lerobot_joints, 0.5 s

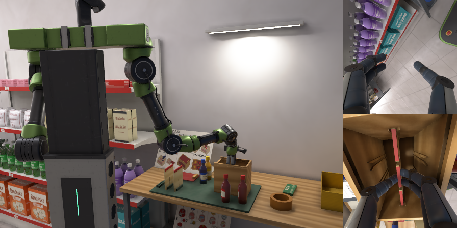R joints 61 15 82 26 -65 137, 377 -670 907, 1 -1 -100, -92 39 -1, 1, tips 0 -10 145, 12 8 146, -12 8 146. L joints 9 -43 142 0 -106 0, 256 246 968, 54 8 -84, -83 -12 -55, 59, tips 0 39 145, 12 -38 146, -12 -38 146. Torso joints 736. Base. Camera -1181 -481 1487, 98 10 -16, 9 -100 -3
{"right_j1.pos": 61.2, "right_j2.pos": 14.8, "right_j3.pos": 82.3, "right_j4.pos": 26.2, "right_j5.pos": -65.3, "right_j6.pos": 137.1, "right_grip.pos": 1, "right_thumb_x.pos": 0.0, "right_thumb_y.pos": -10.5, "right_thumb_z.pos": 144.6, "right_index_x.pos": 11.5, "right_index_y.pos": 7.9, "right_index_z.pos": 146.1, "right_middle_x.pos": -11.5, "right_middle_y.pos": 8.0, "right_middle_z.pos": 146.2, "left_j1.pos": 8.5, "left_j2.pos": -43.2, "left_j3.pos": 142.0, "left_j4.pos": -0.1, "left_j5.pos": -105.7, "left_j6.pos": 0.1, "left_grip.pos": 47, "left_thumb_x.pos": 0.0, "left_thumb_y.pos": 38.8, "left_thumb_z.pos": 145.2, "left_index_x.pos": 11.5, "left_index_y.pos": -37.6, "left_index_z.pos": 146.4, "left_middle_x.pos": -11.5, "left_middle_y.pos": -37.6, "left_middle_z.pos": 146.4, "t1.pos": 735.7, "forward.pos": 0.0, "left.pos": 0.0, "turn_left.pos": 0.0}

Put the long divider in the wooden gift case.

{"right_j1.pos": 61.3, "right_j2.pos": 15.2, "right_j3.pos": 88.8, "right_j4.pos": 26.6, "right_j5.pos": -72.8, "right_j6.pos": 137.5, "right_grip.pos": 7, "right_thumb_x.pos": 0.0, "right_thumb_y.pos": -14.1, "right_thumb_z.pos": 144.8, "right_index_x.pos": 11.5, "right_index_y.pos": 11.5, "right_index_z.pos": 146.4, "right_middle_x.pos": -11.5, "right_middle_y.pos": 12.6, "right_middle_z.pos": 146.6, "left_j1.pos": 8.5, "left_j2.pos": -43.2, "left_j3.pos": 142.0, "left_j4.pos": -0.1, "left_j5.pos": -105.7, "left_j6.pos": 0.0, "left_grip.pos": 47, "left_thumb_x.pos": 0.0, "left_thumb_y.pos": 38.7, "left_thumb_z.pos": 145.1, "left_index_x.pos": 11.5, "left_index_y.pos": -37.9, "left_index_z.pos": 146.4, "left_middle_x.pos": -11.5, "left_middle_y.pos": -37.9, "left_middle_z.pos": 146.4, "t1.pos": 735.7, "forward.pos": 0.0, "left.pos": 0.0, "turn_left.pos": 0.0}
